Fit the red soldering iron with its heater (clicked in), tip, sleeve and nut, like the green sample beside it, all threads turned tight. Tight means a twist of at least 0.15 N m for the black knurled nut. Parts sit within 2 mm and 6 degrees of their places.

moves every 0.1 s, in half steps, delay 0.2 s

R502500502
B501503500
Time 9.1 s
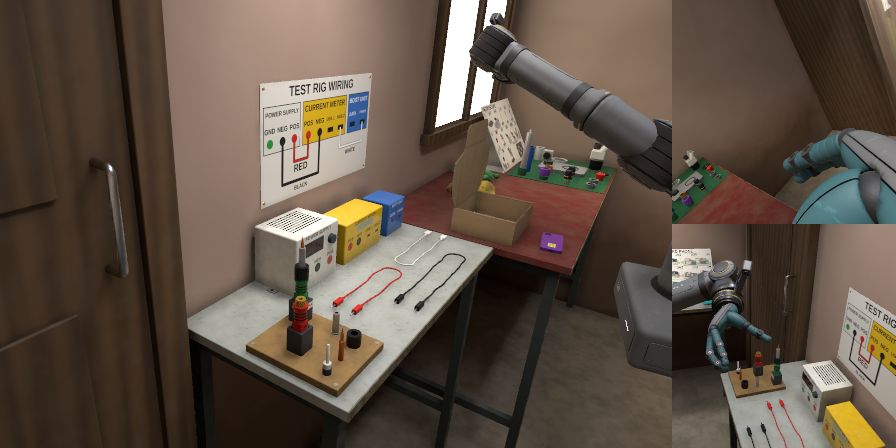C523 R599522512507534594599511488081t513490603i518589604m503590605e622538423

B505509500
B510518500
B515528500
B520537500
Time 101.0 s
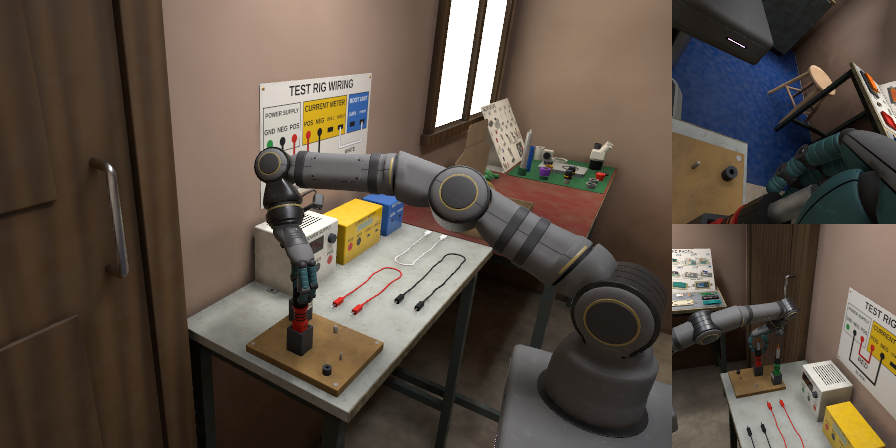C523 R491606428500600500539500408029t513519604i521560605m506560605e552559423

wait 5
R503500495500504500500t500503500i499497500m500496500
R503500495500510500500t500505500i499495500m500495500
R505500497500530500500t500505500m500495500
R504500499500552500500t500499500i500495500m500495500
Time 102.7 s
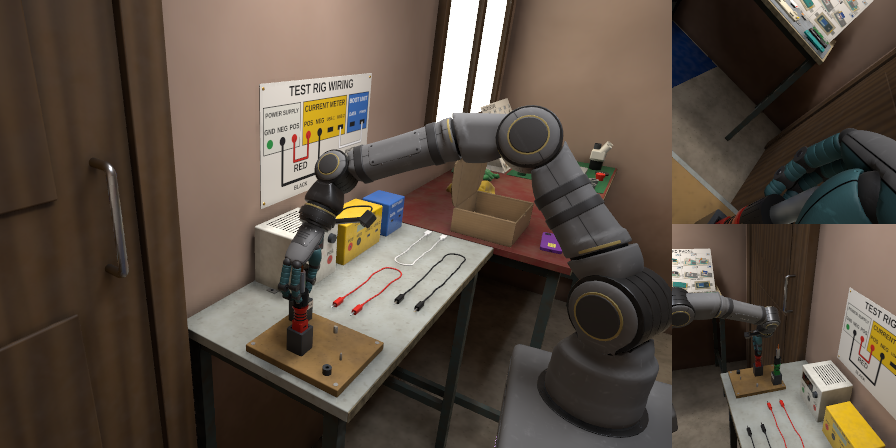C523 R491606428500600500433500425021t512522604i520555605m505556605e575535424

R502500498502614500500
R502500498502608500500
R502500498502600500500
R503500496502590502500
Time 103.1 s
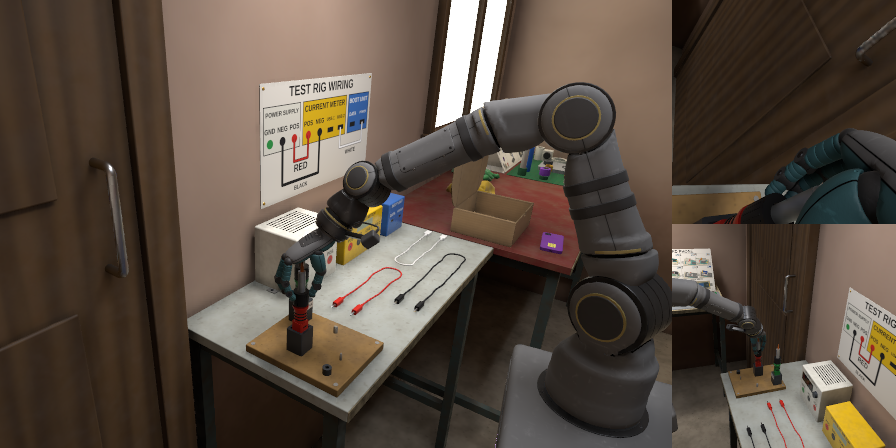C523 R491606428501600500401501489021t512523604i520556605m505557605e582525409

R501500496502584502500
R501500496500586500500t502506499i500496499m500495498
R501500496502590500500
R500498498502598498500
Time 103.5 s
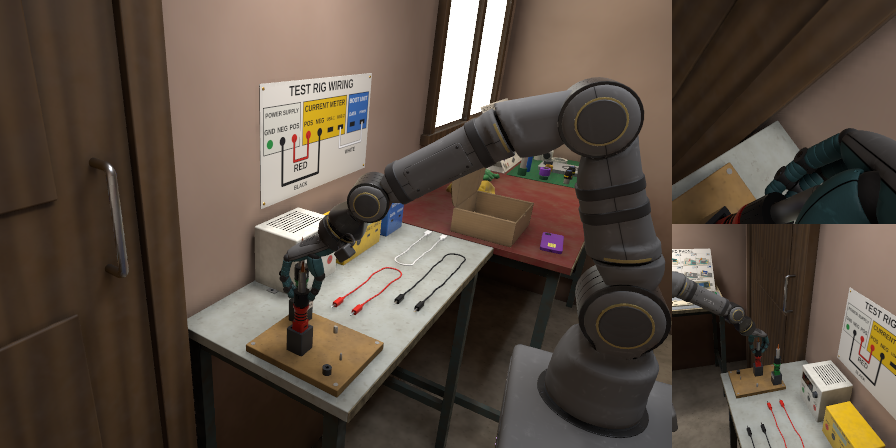C523 R491606428500600499410500544021t512523604i520556605m505557605e582522396

R500498498504608499500
R500498498504616499500
R500500498504620501500
R501500496502622500500
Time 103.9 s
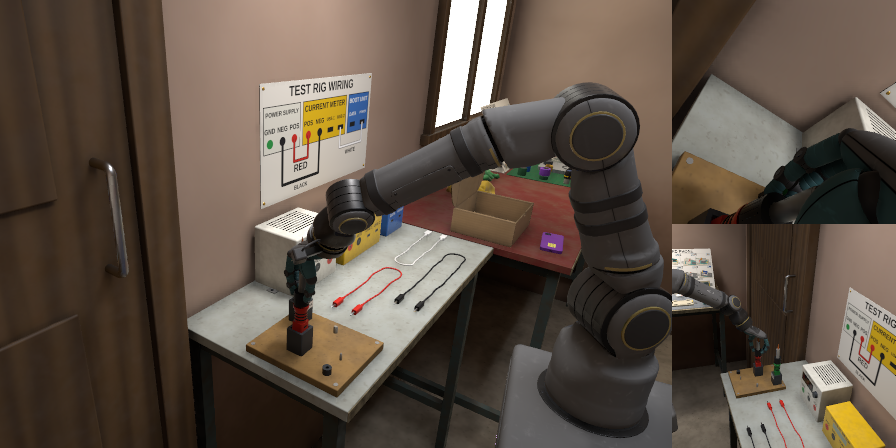C523 R491606428500600499453501588021t513522604i520556605m505556605e576523389

R501500496502622500500
R501500496502622498500
R501500496500620498500
R501500496500616498500
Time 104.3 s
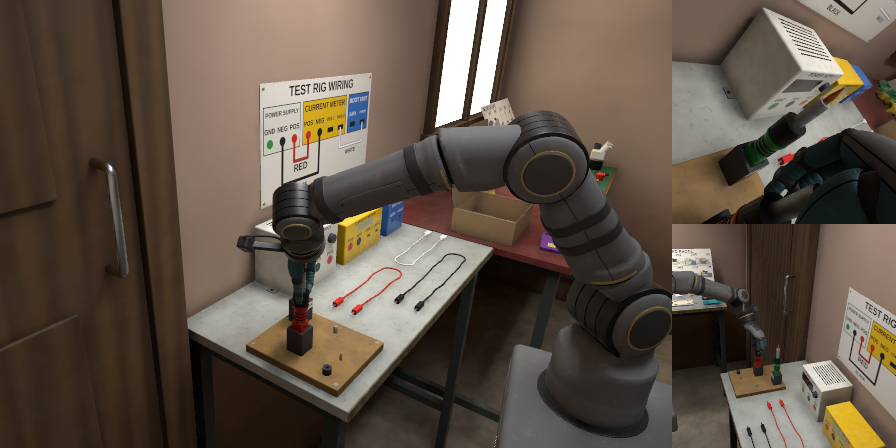C523 R491606428499600500527500596021t512522604i521556605m505555605e562532384

R503500496500594500500
R502500498500570500500
R502500498500538500500t505507499m500498500
hold
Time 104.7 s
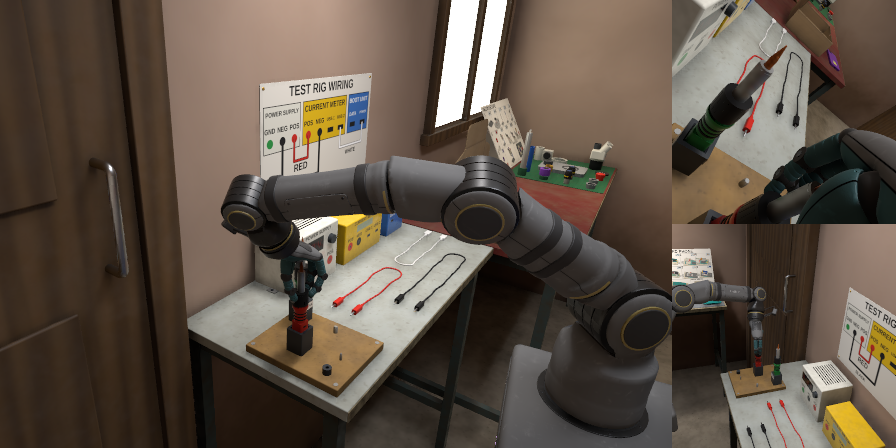C523 R491606428500600500581500558020t510523604i521556605m505554604e548547387

hold
Rt507507499i498496499
hold
Rt505505499i499497499m500499500
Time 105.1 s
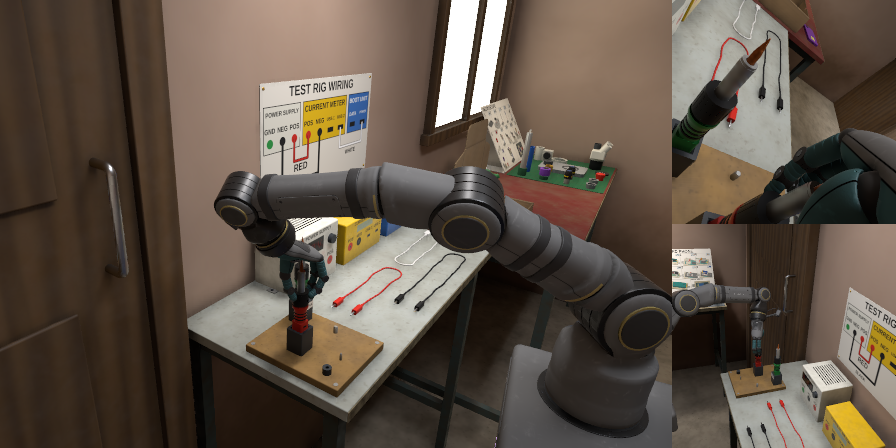C523 R491606428500600500587500549020t510523604i520556605m505554605e545551390

R502500498500496500500t501502500i500499500
R502500498500488500500t499500500i501500500m500501500
R502500498500464500500t500499500i501501500m500502500
R502500498500440500500t500498500i500502500m500503500
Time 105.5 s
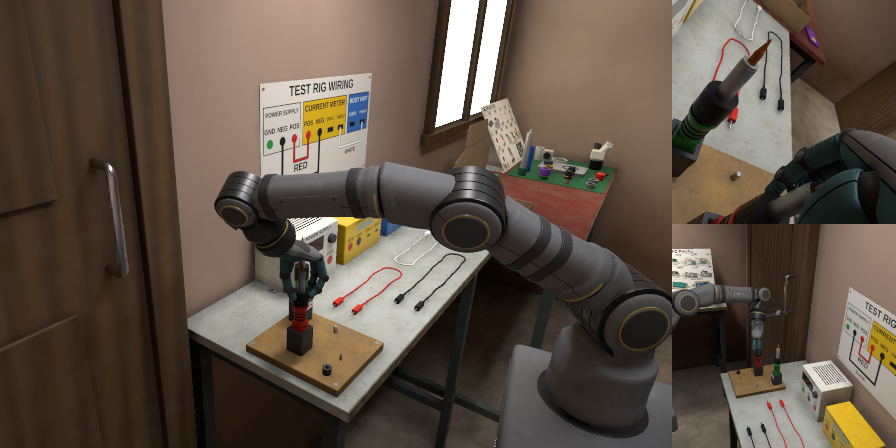C523 R491606428500600500587500550021t510522604i520556605m505554605e545551390

R502500498500414500500t500497500i500503500m500503500e552432476
R502500498500398500500i500503500m500503500
R501498496502390500500t501498500
R501498496502388500500
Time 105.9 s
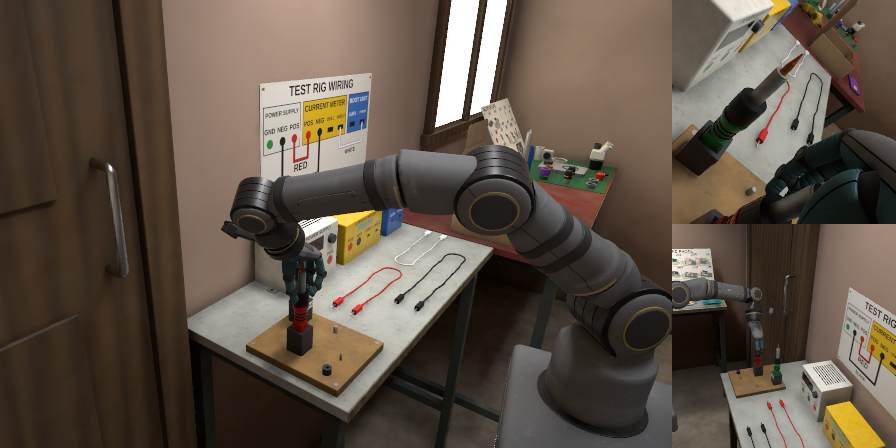C523 R491606428500600500560500580026t509519604i520559605m505557605e551543386

R501498496502388500500t502500500m500501500
R503500496500392500500t502500500
R501500496500408500500
R501498496500432502500i499500500m500501500
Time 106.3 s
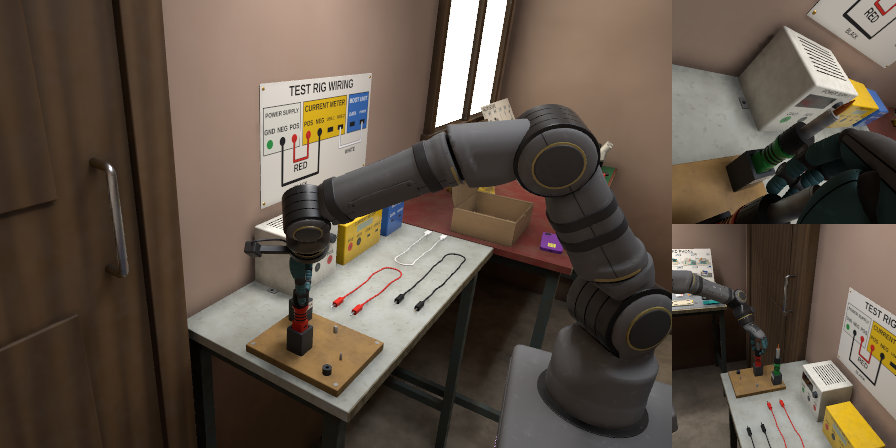C523 R491606428500600500494500600029t511518604i521560605m505559605e565530384

R500498498500462502500t501500500
hold
hold
R501500496
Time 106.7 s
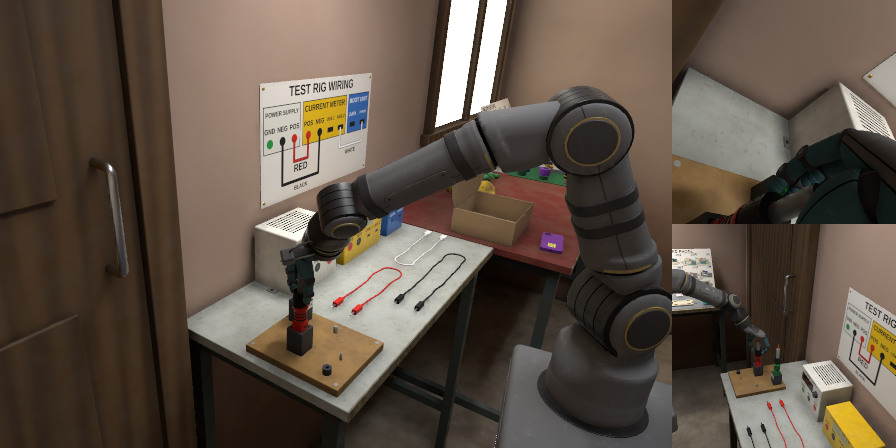C523 R491606428500600500456500590030t512518604i520560605m505560605e574524387

hold
Rt500504500i500497500m500497500
Rt500505500i500495500m500496500
Rt500505500i500495500m500496500
Rt500505500i500495500m500496500
Rt500499500i500500499m500496500
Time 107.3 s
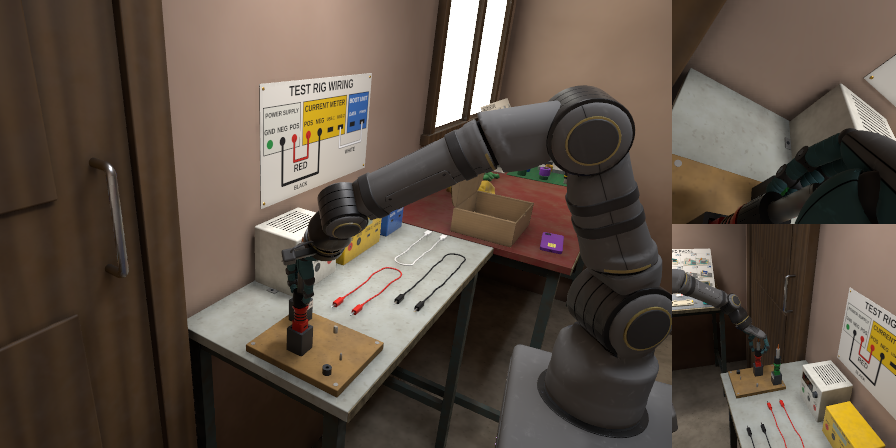C523 R491606428500600500456500590025t512521604i520558605m505558605e574524387

Rt500501500i500498500m501500500
Rt501511497i499494498m500497498
Rt502520494i499490498m500494497
R500500498500502500500t502518495
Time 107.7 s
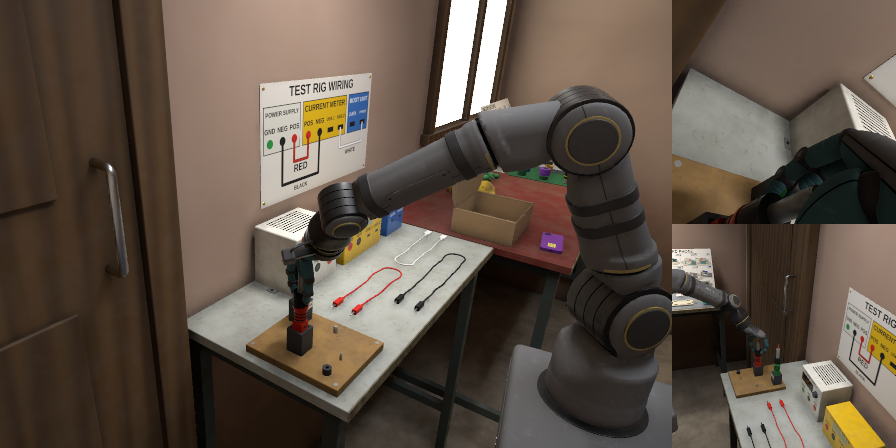C523 R491606428500600500456500590023t512521605i520557605m505555605e574524387

R500500498500510500500m500493498
R500500498500520500500
R503500496500534500500
R503500496500548500500
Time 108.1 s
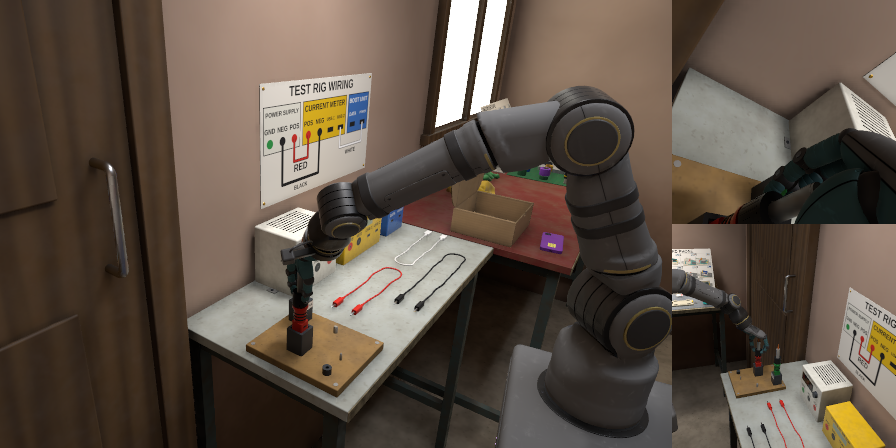C523 R491606428500600500458500591020t512524604i521556606m505555605e574524387

R503500496500554500500
R503500496500554500500
R502500498500552498500t506518494i498490497m499491496
R502500498500550498500t507520493i498489496m499490496
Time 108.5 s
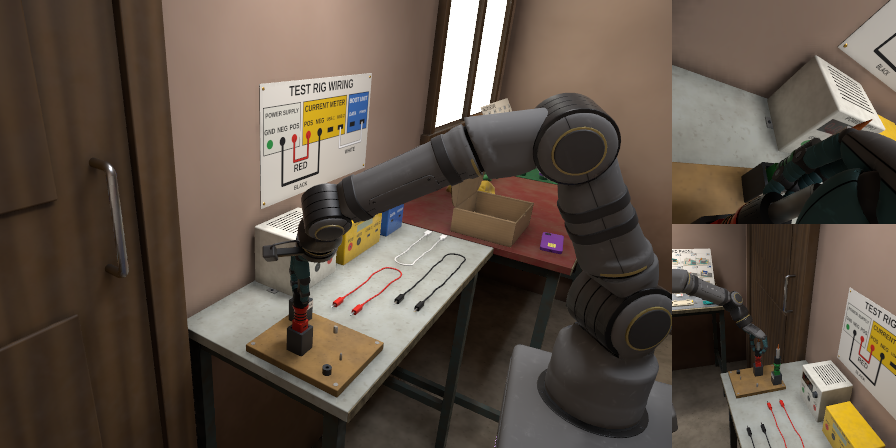C523 R491606428499600500483500599019t510524604i521555606m506556605e569527385

R503500496500548500500t508522492i497488496m499489495
R503500496502544500500
R500500498502542500500i497488496
R500500498500540500500t509522492m500491496
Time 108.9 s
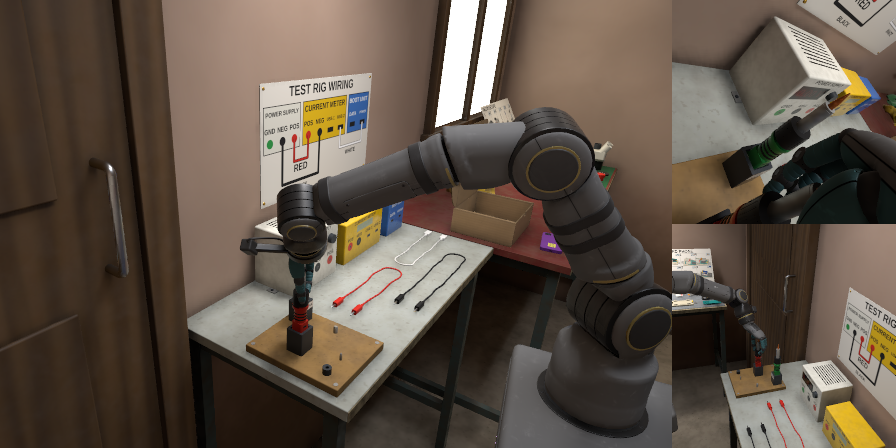C523 R491606428500600500514500599018t509524604i521555605m505554605e563531384

R500500498500538500500
R502500498500536500500
R500500498500534500500
R502500498500530500500t511522492
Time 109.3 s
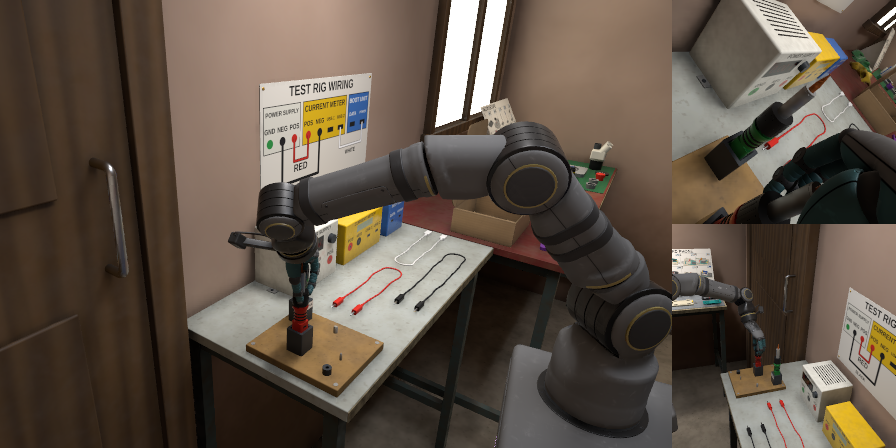C523 R491606428500600500539500592018t509524604i521555605m506554604e557536384

R502500498500528500500
R502500498500526500500
R500498498500524500500t513522492i497487496
R500500498500522500500
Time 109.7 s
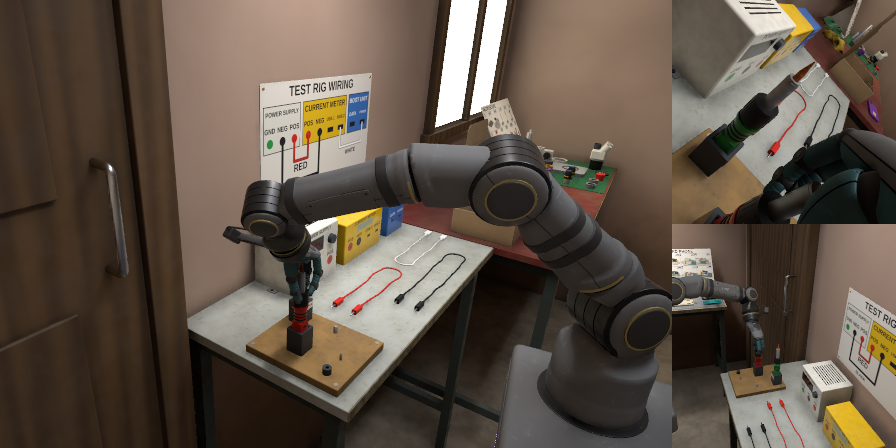C523 R491606428500600500556500583018t508524604i521555605m506554604e553540384

R502500498500518500500
R502500498500516500500
Rt514523491
hold
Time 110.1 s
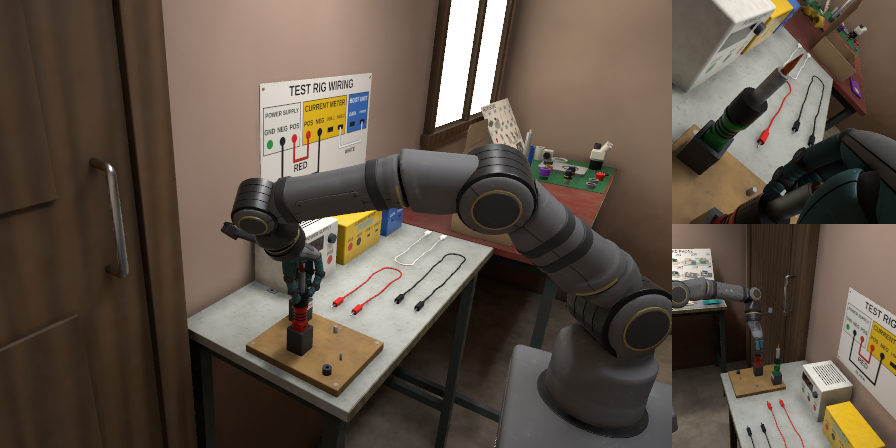C523 R491606428500600500566500575018t509524604i521555605m506554604e551543386

hold
hold
R500500500500498500500t511519493i497489496m499493497
R500500500500490500500t504507498i499496499m500497499
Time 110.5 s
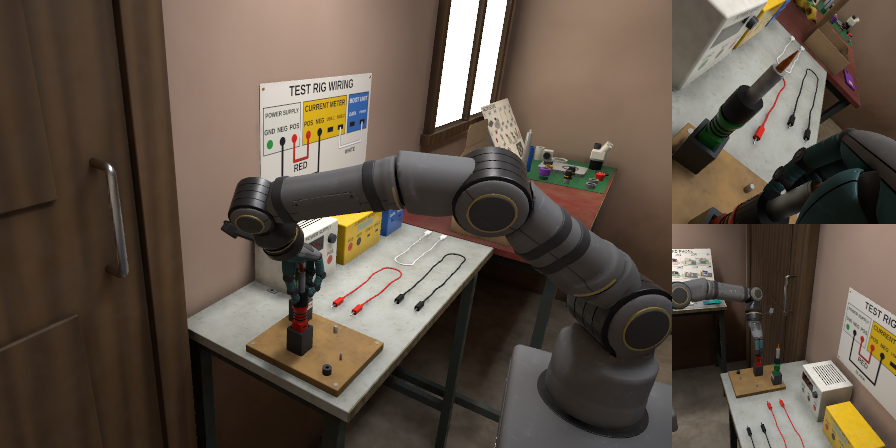C523 R491606428500600500569500572018t511524604i521555606m506554604e550544386

R502500500500468500500t499500500i501500500m500501500
R502500500500444500500t500499500i500501500
R500498498502426500500t500499500i500502500m500502500
R501500496500420500500t501498500i500503500m500503500
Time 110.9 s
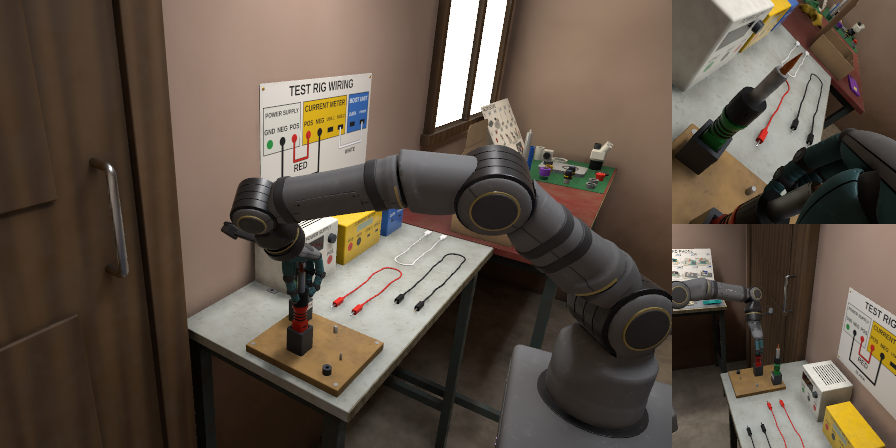C523 R491606428500600500564500577020t510522604i521556606m506554604e551542385

R501498496500420500500t500497500i500504500m501505500
R503500496500422500500t500497500
R503498496502428502500m500501500
R501500496500440502500
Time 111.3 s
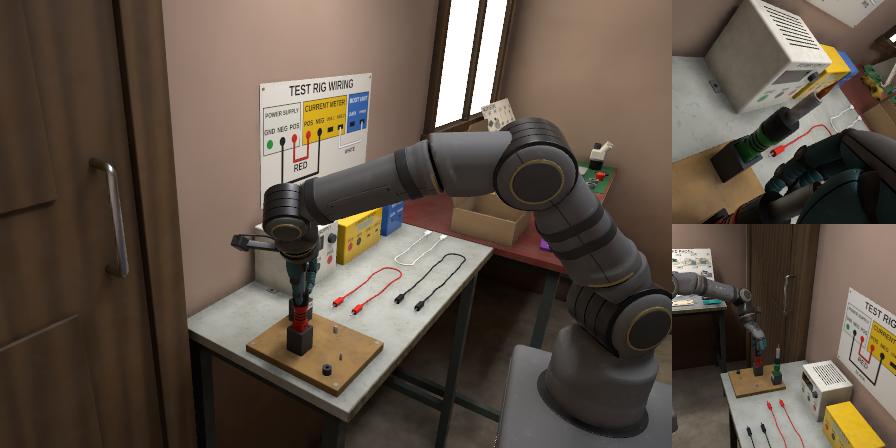C523 R491606428501600500522500598026t511520604i521559606m506558604e561533384

R501500496500462500500t501500500m499500501
R500500498t502500500i499499500
hold
Rm500501500
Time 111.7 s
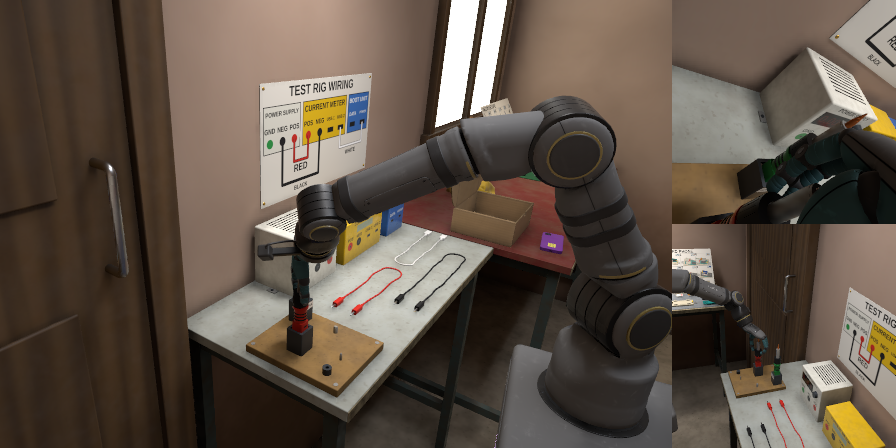C523 R491606428500600500483500599029t511518604i521561606m506559605e569527385

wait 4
R500500498
hold
hold
R500498498
hold
hold
Rt501505500i500494500m500495500
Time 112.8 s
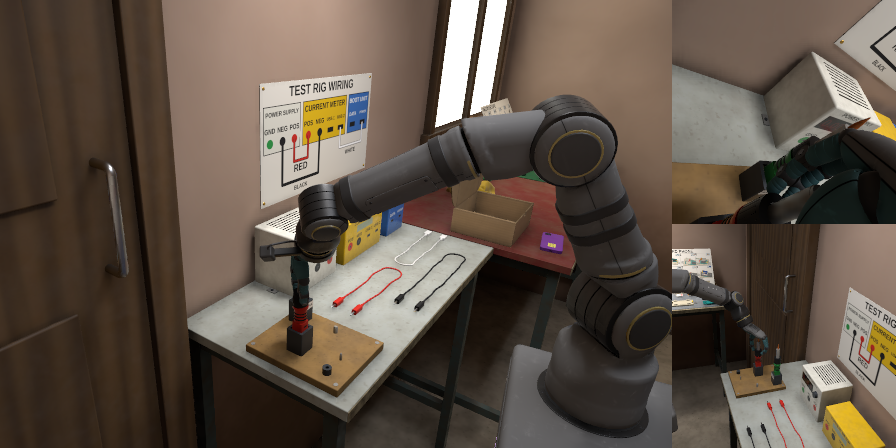C523 R491606428500600500481500598029t512518604i520560606m505560605e569527385

hold
Rt500505500i500493500m500495500
Rt500499500i500498499m500495500
Rm500495500
Rt501506499i499495499m500499499
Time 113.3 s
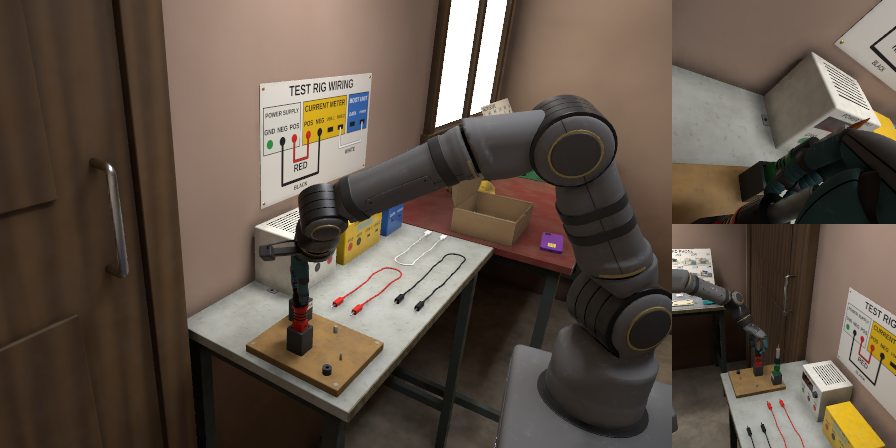C523 R491606428500600500481500598023t513521605i520556606m505556605e569527385

Rt501516496i499492498m500497498
Rt502520495i499490498m500495497
R500500498500502500500m500494497
R500500498500508500500i498490497m499493497
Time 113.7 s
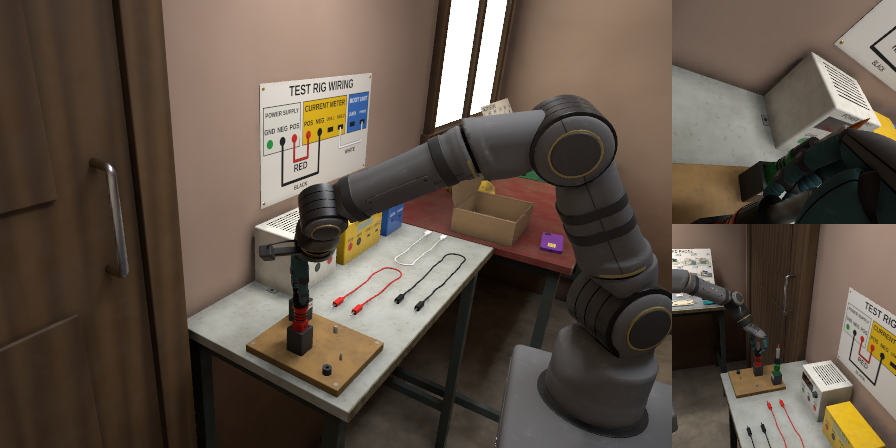C523 R491606428500600500481500598021t513521605i520554606m505554605e569527385

R503500496500516500500
R503500496500526500500
R503500496500534500500
R500500498502536500500
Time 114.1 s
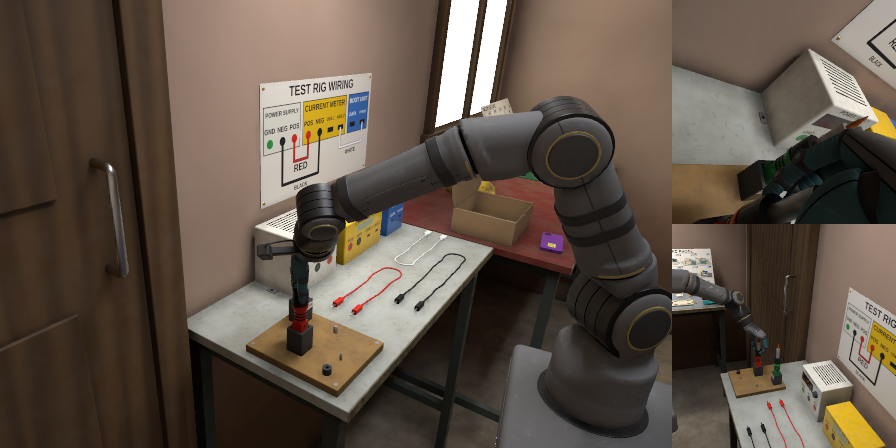C523 R491606428500600500486500599019t512522604i520554606m505554605e568528385

R501500496502536500500t504519494i498489497m500492497
R503500496500536500500t505521493i498488496m500491496
R502500498500534500500t506523492i498487496m500490496
R502500498500532500500t507523492m500489496
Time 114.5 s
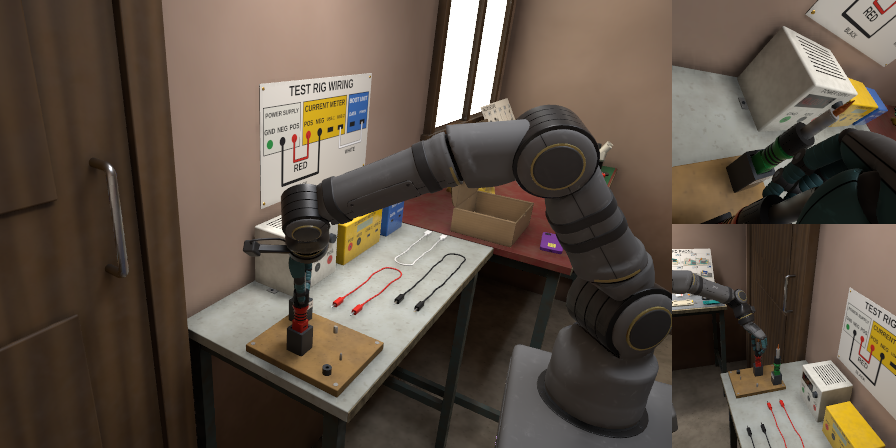C523 R491606428500600501507500600019t510522604i521554606m505555605e564531384

R502500498500530500500t508523492
R500500498500530500500t509523492
R500500498500530500500
R500500498500528500500t511523492
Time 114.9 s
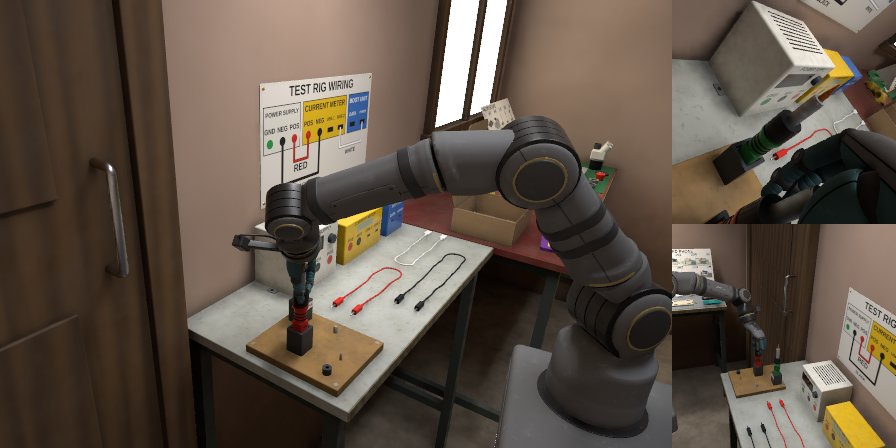C523 R491606428500600500527500596018t508523604i522553606m506554605e560534384

R502500498500526500500
R502500498500524500500t513523492m499489495
R502500498500524500500
R500500498500522500500t514523491i496487495
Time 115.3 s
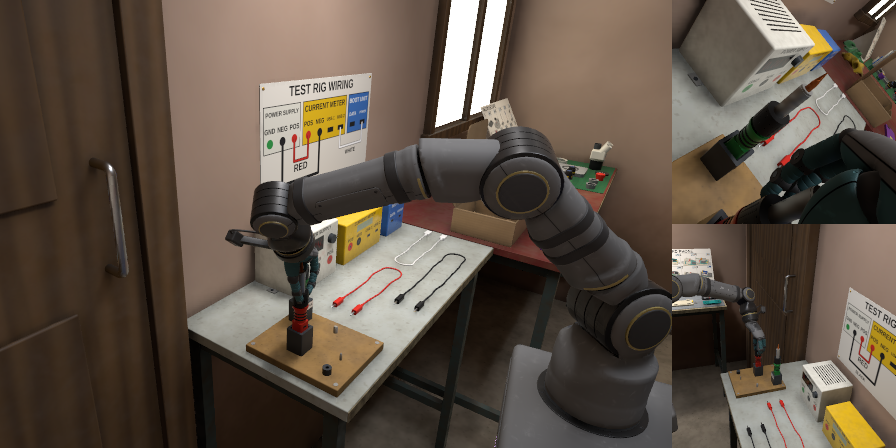C523 R491606428500600500543500590018t507523604i522552606m506554605e556537384

R501500496500522500500
R500500498500520500500t516523491
R502500498500518500500
R502500498500518500500
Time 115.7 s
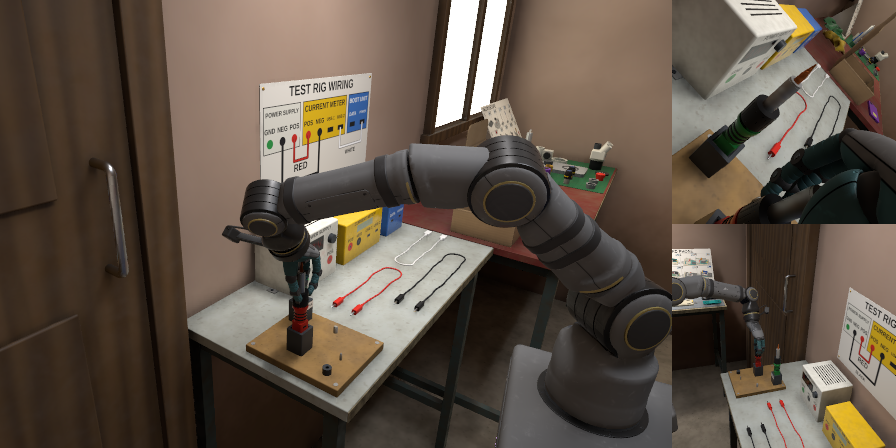C523 R491606428500600500555500583017t507523604i522553606m506554605e553540384

R500500498500516500500
R500500498500516500500
R500500498500514500500
R500500498500512500500
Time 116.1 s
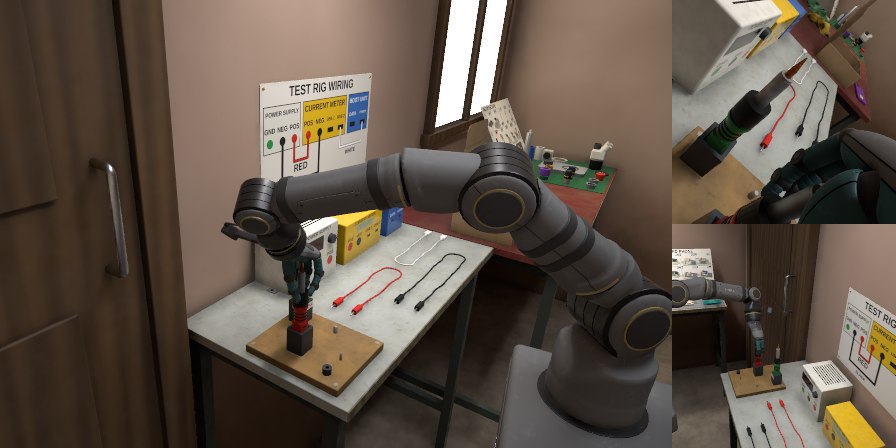C523 R491606428500600500563500577018t508523604i521553606m506554605e551543385

R500500498500510502500
hold
hold
hold
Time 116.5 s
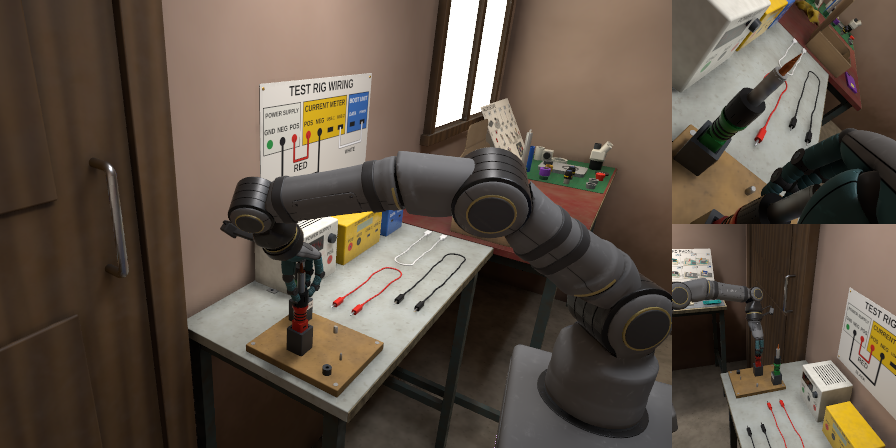C523 R491606428500600500569500573018t508523604i521553606m506554605e550544386

Rt516523491i496485494
Rt511516496i497490497m499493498
Rt502504499i499498499m500498499
Rt499500500i501500500m500501500
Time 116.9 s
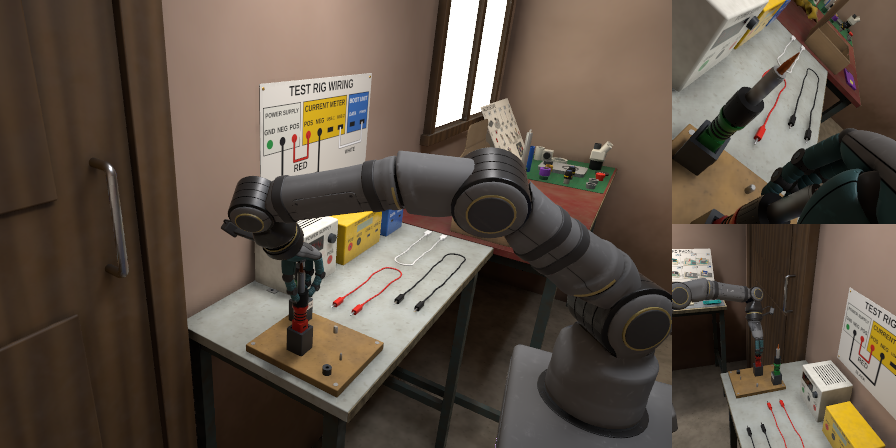C523 R491606428500600500569500572018t509523604i521553606m506554605e550544386

Rt500499500i500501500m500501500
Rt501498500i500502500m500502500
R502498498t502498500i500503500m500502500
Rt503494500i500509500m500507500
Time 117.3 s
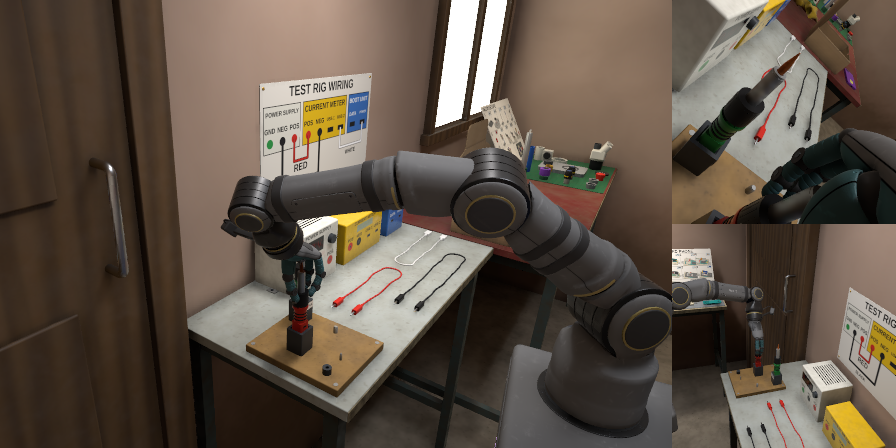C523 R491606428500600500570500572021t507521604i522555606m505556605e550544386

Rt504492500i499510500m500511500
Rt503494500m500507500
Rt503497500
hold
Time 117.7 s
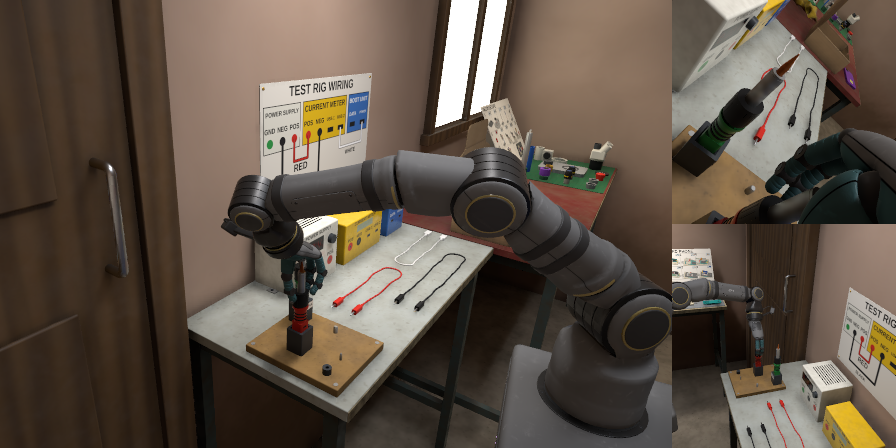C523 R491606428500600500570500572034t510516604i521563606m505562605e550544386

hold
R501496496
R501484496
R501468496502500500500
R502448498504496503500
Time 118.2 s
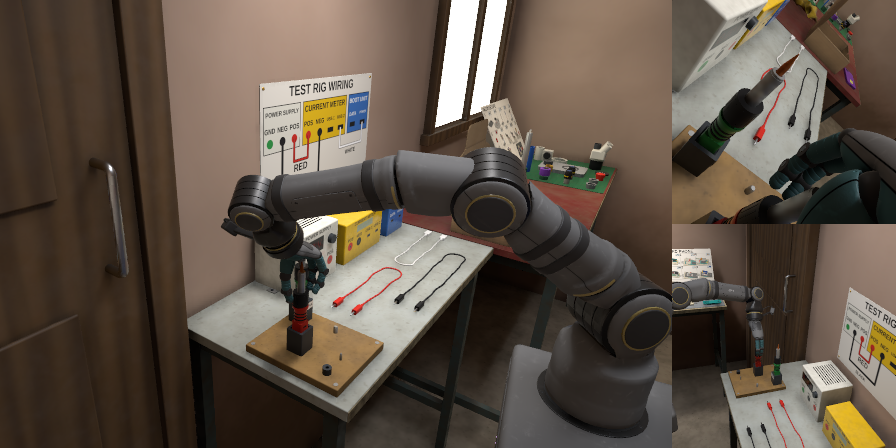C523 R491606428500600500570500572040t512513604i521566606m506566605e550544386

R505430497505494507500
R505416497509488514500i499499499
R505412495513484517500
R509422494513484517500
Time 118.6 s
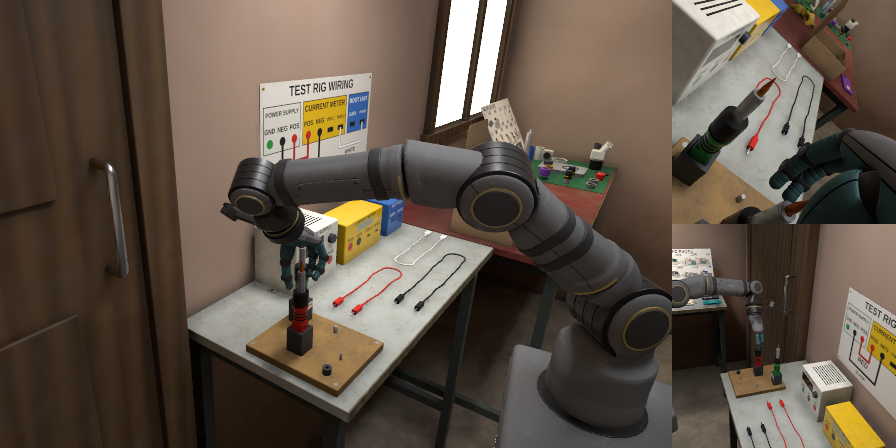C523 R491597428498600501568500573040t512513604i521566606m506566605e552541386

R516438491512484519500
R533458486514482521500
R549470481517480524500
R562480476519478524500
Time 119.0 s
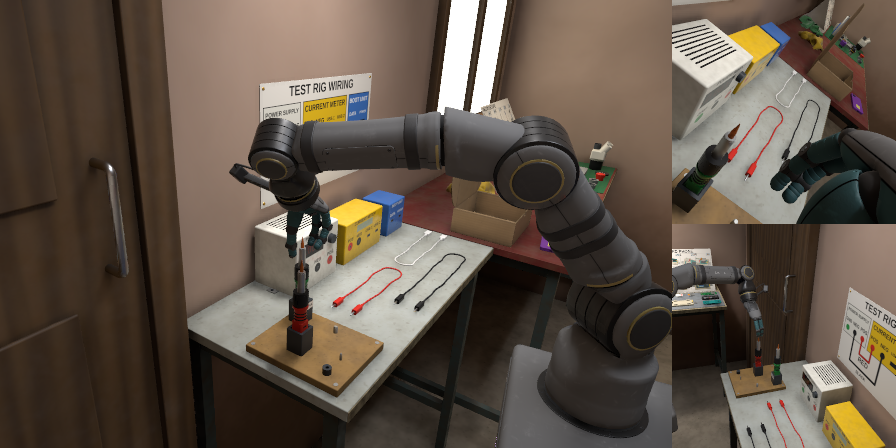C523 R492583428487599508561502579040t512513604i520565605m506566605e561532383

R562486476517478524500
R556492477516480522500
R547494481512484519500
R534496485509488514500
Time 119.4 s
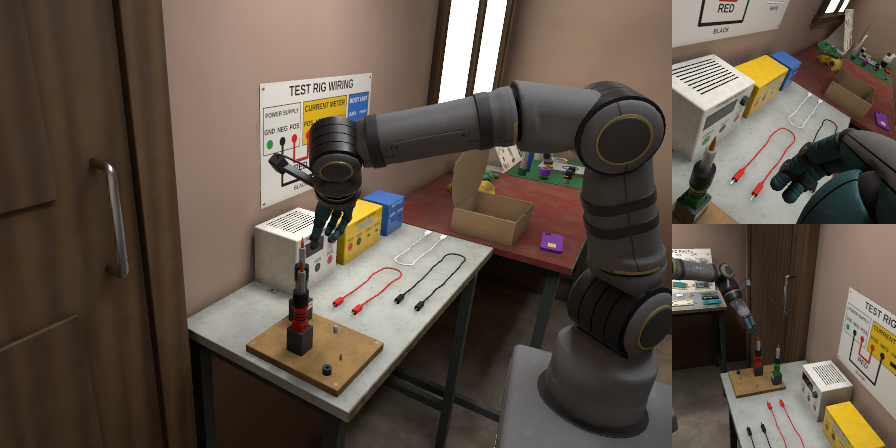C523 R501578425470594516549501587040t512513604i520565605m506566605e582521384

R523496488506492509500
hold
R505500495
hold
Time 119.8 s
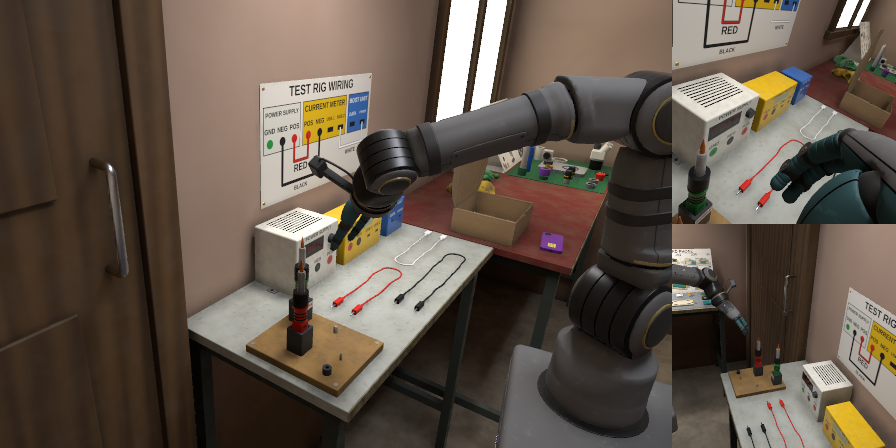C523 R507577423459589519541500591040t512513604i520565605m506566605e595518389

hold
hold
hold
hold
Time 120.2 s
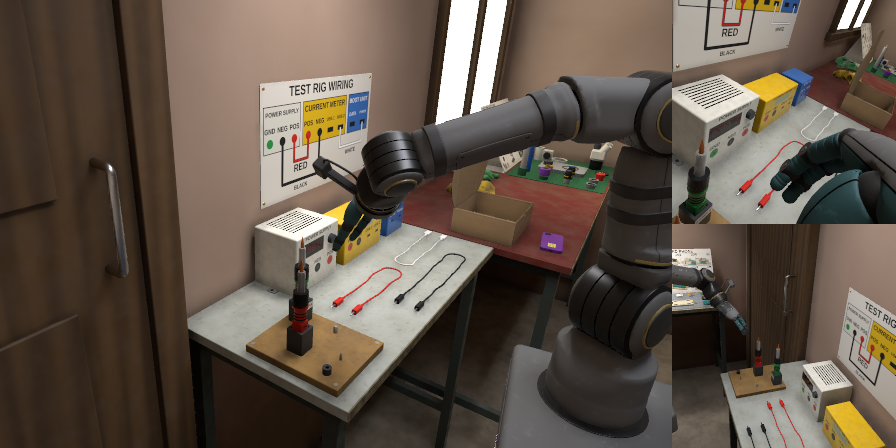C523 R508577422458589519541500591040t512513604i520565605m506566605e596518390

hold
hold
hold
hold
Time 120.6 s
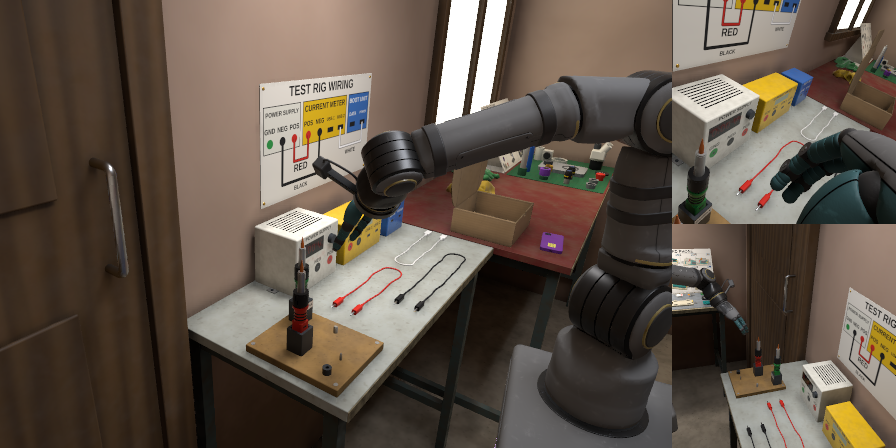C523 R508577422458589519541500591040t512513604i520565605m506566605e596518390

done
